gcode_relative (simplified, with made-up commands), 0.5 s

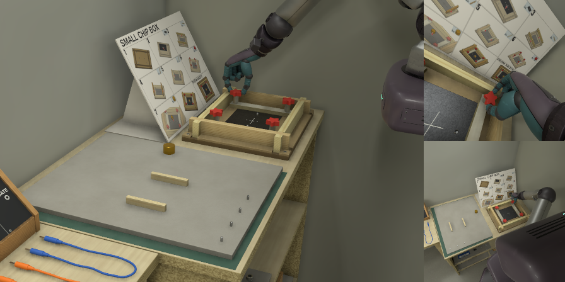R 588 -335 76, -1 0 -100, 99 -12 -1, 17, tips 15 24 124, 15 68 125, 7 44 73, -10 40 66, -22 39 59. Base. Camera 134 1230 630, 29 -86 -41, -94 -34 4

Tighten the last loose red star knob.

G91 G1 X0.1 Y-0.3 Z-0.2 A0.0 B0.0 C0.0 S0.0
M100 (thumb) 2.6 18.6 -9.0
M100 (index) 3.4 -20.0 -10.5
M100 (middle) 0.1 0.1 -4.4
M100 (ring) 0.0 -0.1 -3.6
M100 (little) 0.7 1.1 -3.3
